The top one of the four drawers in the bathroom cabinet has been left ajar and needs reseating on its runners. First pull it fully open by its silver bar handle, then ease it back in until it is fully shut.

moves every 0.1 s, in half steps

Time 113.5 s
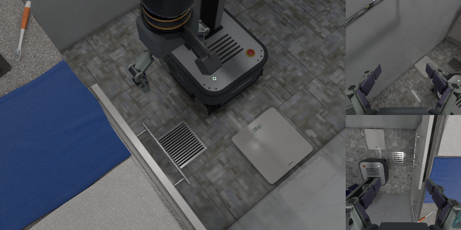C568 R498616318500600500420500440106e454514371 L662622415518566427403524498106e614564526

R500498503500500500465 L500498503
R497506497494500502500
R498522488489498506460
R499544477480498511460
R502564467471498516460
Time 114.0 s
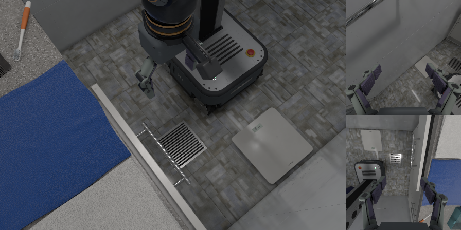C568 R497620316497600494421494439078e453526376 L662622415517566427403524498106e614564526

R502576462467498519460
R503582459464496522464
R499582457462496523500
R497582458462496523500 L501500502
R494572464465496521500
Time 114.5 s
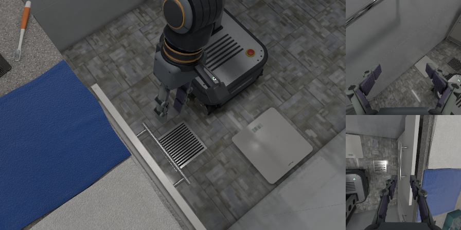C568 R497637307483594471425469442035e465555388 L662622415517566427403524498106e614564526

R493560472471496516500
R495538484480498511500
R497520493488498507500
hold
hold
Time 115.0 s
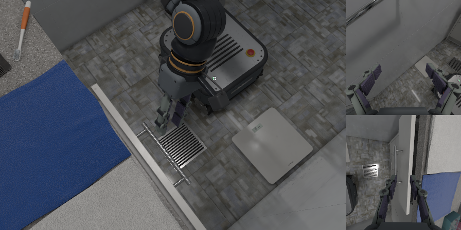C568 R496644304478589461428458444035e473564393 L662622415517566427403524498106e614565526

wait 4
R497496503
hold
hold
hold
R500498503
R500502503 L500504503
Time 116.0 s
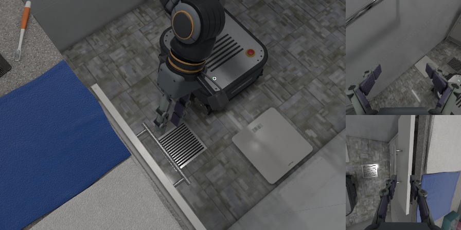C568 R496643304477589461429458444035e472563393 L662622415517566427403524498106e614565526

R500514503e500516500 L500516503e500516500
R500532503e500534500 L500532503e500534500
R500552503e503552500 L500552503e499552498
R500562503e506560501 L500562500e496560495
R498564501e506560501 L500564500e495562494
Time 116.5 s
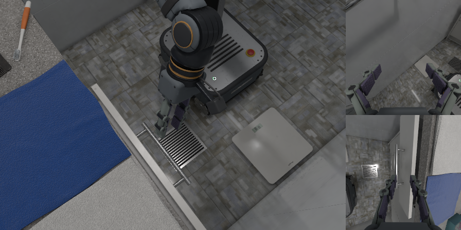C568 R496651304477589461429458444035e473570393 L662630415517566427403524498106e613571525

R500560500e504558499 L500560500e496560495
R500556500e502556499 L500556503e500556500
R501552502e500556500 L500554503e501556502
R500552503e497556500 L500554503e501556502
R500546503e494552499 L500546503e505554503
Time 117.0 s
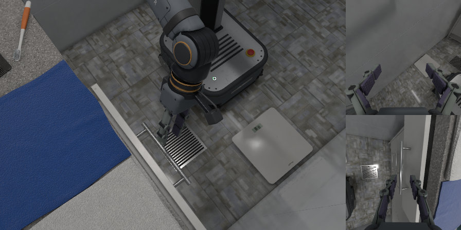C568 R496663304478589461429458444035e473582393 L662642415517566427403524498106e613583525

R500532503e490540498 L500532503e508540506
hold
hold
hold
hold
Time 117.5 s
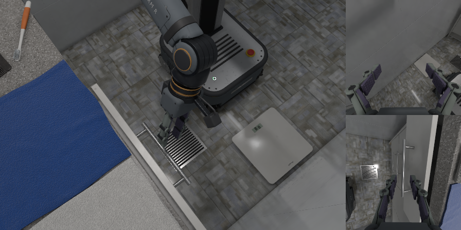C568 R496667304478589461429458444035e472587393 L662646415518566427403524498106e614588526

R494522492
R489544483499502498500
R484564474
R484568471
R485560476500500500500
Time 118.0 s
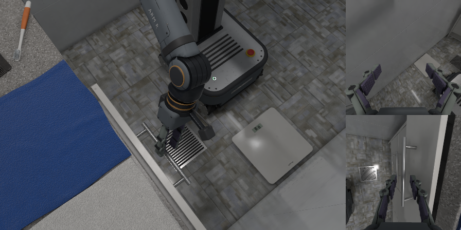C568 R494677300478589461428458445035e479590391 L662646415517566427403524498106e614588526

R488548482
R492528491
hold
hold
R500498503500500500465
hold
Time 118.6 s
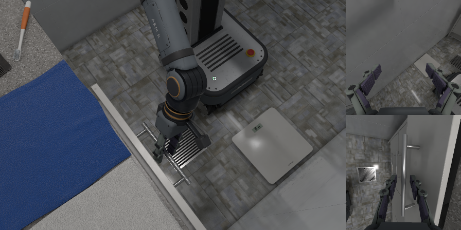C568 R492682298478589461428458445035e484591388 L662646415517566427403524498106e614588526

hold
hold
hold
hold
hold
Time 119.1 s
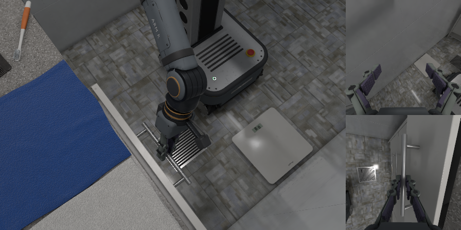C568 R492682298478589461428458445011e484591388 L662646415517566427403524498106e614588526

hold
R503498503
R514498511
R530498524
R553498542
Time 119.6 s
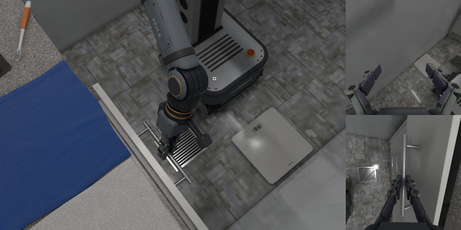C568 R494682299478589461428458445011e484592389 L662646415518566427403524498106e614588526

R572498557
R589498572
R601498580
R608498585
R609498587
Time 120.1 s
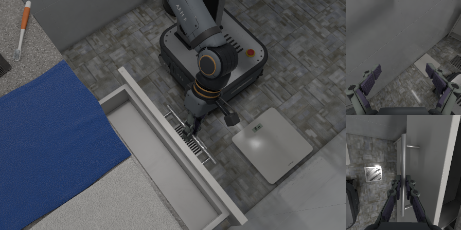C568 R511682312477589461428457445011e488597400 L662646415518566427403524498106e614588526

R609498587
R608498585
R601498580
R591498573
R574498559
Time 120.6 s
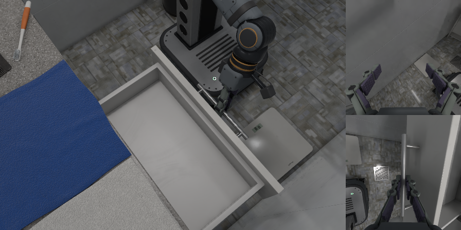C568 R532682328477589461428457445011e501602413 L662646415518566427403524498106e614588526

R554498544
R533498528
hold
hold
hold
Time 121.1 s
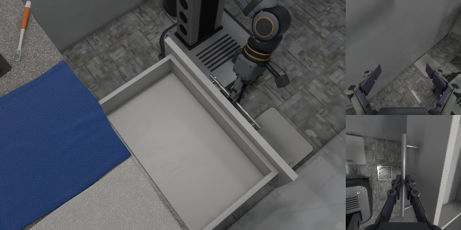C568 R539682333477589461428457445011e506603417 L662646415517566427403524498106e614588526

hold
R501498504
R506498508
R510498510
R513498513
R513498513
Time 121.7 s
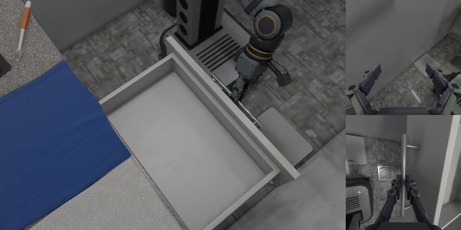C568 R540682334477589461428457445011e507603418 L662646415517566427403524498106e614588526

R512498511
R512498511
R513498513
R515498516
R500498503500500500500
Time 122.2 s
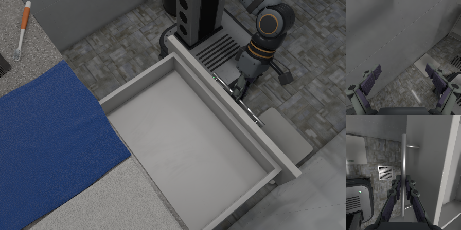C568 R541682335477589461428457445011e509603419 L661646415518566427403524498106e614588526

hold
R498498501
hold
hold
R500498503
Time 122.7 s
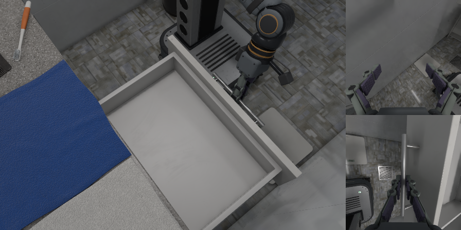C568 R541682335477589461428457445011e508603418 L662646415518566427403524498106e614588526

R498498501500500497500
R488498494
R472498481500500500500
R450498464495500504500
R429498447492500509500
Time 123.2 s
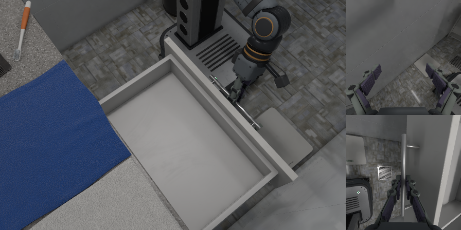C568 R537682332477589460428457445011e506603417 L662646415517566427403524498106e614588526

R412498433489500514500
R400498424487500519500
R394498421487500519500
R394498421485500520500
R396498420484500518500
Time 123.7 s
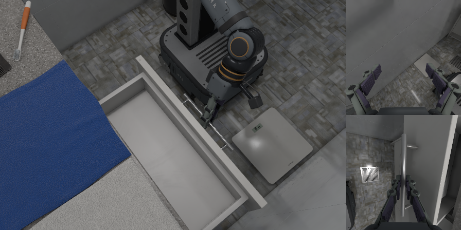C568 R518682317467582453434445449011e498601407 L662646415517566427403524498106e614588525

R397498421484500518500
R397498421485500517500
R397498421487500519500
R397496421487500519500
R400496424487500519500
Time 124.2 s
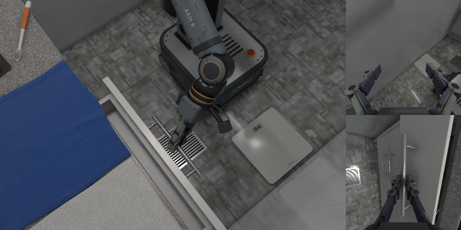C568 R497682301459573446441433455011e494598397 L662646415517566427403524498106e614588526

R409496430487500516500
R420496439490500513500
R438496452
R457496466
R476496481
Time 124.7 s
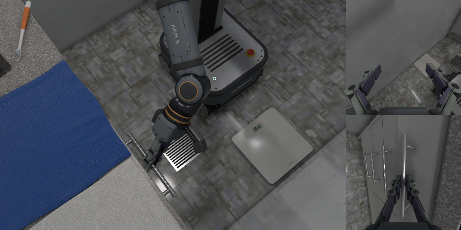C568 R482682290454568443445428458011e495594387 L662646415517566427403524498106e614588526

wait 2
R500496500
R500496500
hold
R499496498
R495496497
R491496492
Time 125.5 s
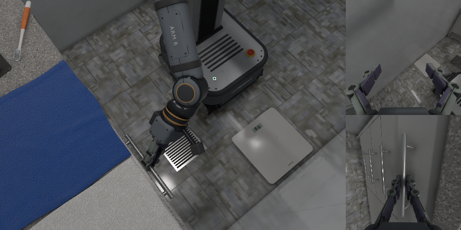C568 R481682290454568443445427458011e495594385 L662646415517566427403524498106e614588526

R488496492
R488496492
R491496492
R492496494
R493496495
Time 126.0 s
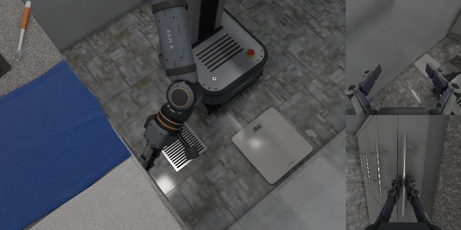C568 R478682287454568443445427458011e495593383 L662646415518566427403524498106e614588526

R493496495
R489496493
R487496490
R484496487
R500498500 L497498500
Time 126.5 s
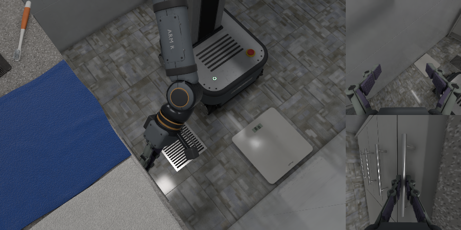C568 R478682287454568443445427458011e496592382 L662646416517566427403524498106e614588526

hold
hold
hold
R497498500
R497498500500500500500 L500498500
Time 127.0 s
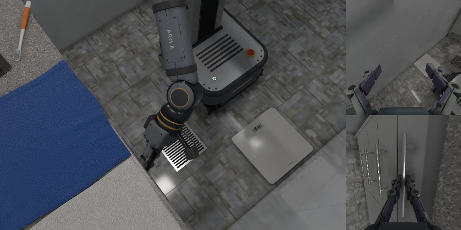C568 R478682287454568443446427458011e496592382 L662646415517566427403524498106e614588526

R499496498500500500518
hold
L498498501
hold
hold
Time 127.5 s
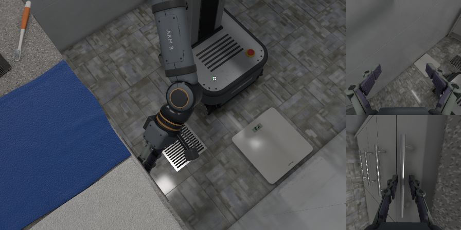C568 R478682287454568443446427458029e496592382 L662646415517566427403524498106e614588526

hold
R505492509
R514480520
R530468537498500501514
R550458555
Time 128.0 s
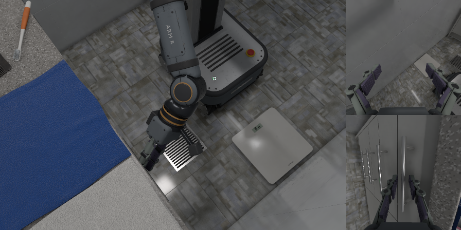C568 R481679290453567443446427458029e492593386 L662646415517566427403524498106e614588526

R568454571499500498540
R581454581499500498540
R582462578500500500540
R573470567500502500540
R552480548500502500538
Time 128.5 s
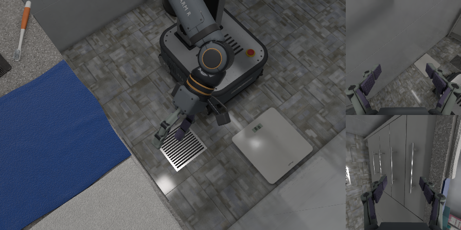C568 R496671304454567442445427459089e487597400 L662646415517566427403524498106e614588526

R528488528 L500498503
hold
hold
L498498501
hold
hold
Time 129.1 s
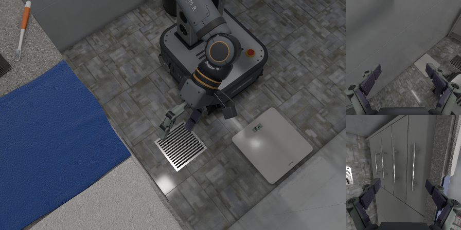C568 R499670306454567443445427459106e488598403 L662646415517566427403524498106e614588526

hold
R501498502
hold
hold
R500500500
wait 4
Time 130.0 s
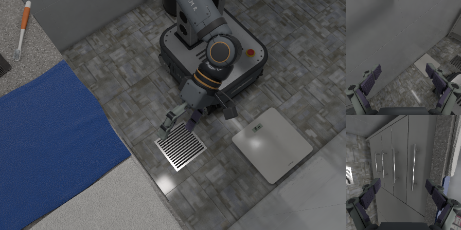C568 R499671306454567443445427459106e488598403 L662646415517566427403524498106e614588526

hold
hold
hold
hold
hold
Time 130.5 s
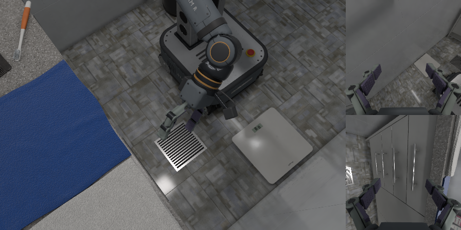C568 R499671306454568443445427459106e488598403 L662646415517566427403524498106e614588526

done
